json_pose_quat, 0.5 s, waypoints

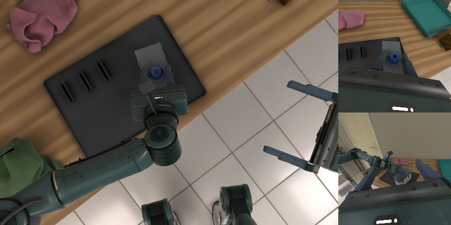R 418 -151 326, 54 84 -7, 84 -54 2, 110. L 571 48 146, 76 -7 -64, -9 -100 1, 41. Base. Camera 431 53 968, 6 -2 -100, -20 -98 1
{"right": {"position": [0.418, -0.151, 0.326], "rotation": [0.321, -0.637, -0.359, -0.602], "gripper": 0.110}, "left": {"position": [0.571, 0.048, 0.146], "rotation": [0.021, 0.906, -0.038, 0.421], "gripper": 0.041}, "base": [0.000, 0.000, 0.000]}

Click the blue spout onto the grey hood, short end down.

{"left": {"position": [0.532, 0.052, 0.199], "rotation": [0.025, 0.906, -0.040, 0.422], "gripper": 0.059}}
